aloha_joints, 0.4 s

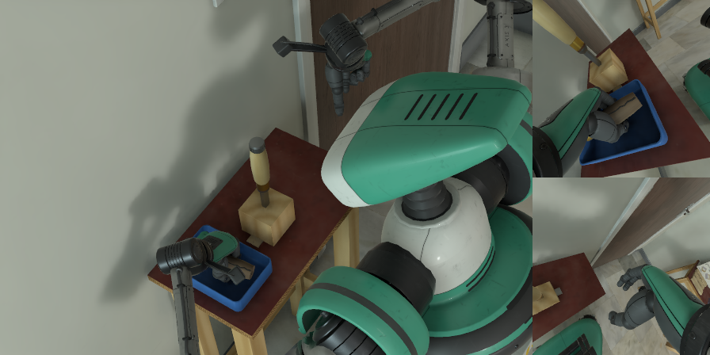R joints 161 52 -107 128 112 -111 127, 375 -184 312, -9 14 -99, 51 -85 -16, 50, tips 15 14 124, 24 79 125, 6 79 125, -10 40 66, -22 39 59. L joints 47 48 -41 115 77 -73 -34, 459 102 22, 0 1 -100, -17 99 1, 0, tips 16 -39 123, 21 -54 125, 5 -48 123, -12 -49 122, -29 -50 109. Torso joints 140. Base. Camera -262 740 1493, 42 -46 -78, -80 -59 -9
[0.826, 0.830, -0.708, 2.003, 1.351, -1.272, -0.596, 0.00, 0.016, -0.039, 0.123, 0.021, -0.054, 0.125, 0.005, -0.048, 0.123, -0.012, -0.049, 0.122, -0.029, -0.050, 0.109, 2.809, 0.909, -1.861, 2.240, 1.951, -1.932, 2.210, 0.52, 0.015, 0.014, 0.124, 0.024, 0.079, 0.125, 0.006, 0.079, 0.125, -0.010, 0.040, 0.066, -0.022, 0.039, 0.059, 0.140, 0.000, 0.000, 0.000]

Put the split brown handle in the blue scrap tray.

[0.826, 0.830, -0.708, 2.003, 1.351, -1.272, -0.596, 0.37, 0.015, -0.015, 0.124, 0.021, -0.077, 0.124, 0.005, -0.070, 0.124, -0.012, -0.070, 0.122, -0.028, -0.071, 0.109, 2.809, 0.909, -1.861, 2.240, 1.951, -1.932, 2.210, 0.53, 0.015, 0.014, 0.125, 0.024, 0.080, 0.125, 0.006, 0.079, 0.125, -0.010, 0.040, 0.066, -0.021, 0.039, 0.058, 0.140, 0.000, 0.000, 0.000]
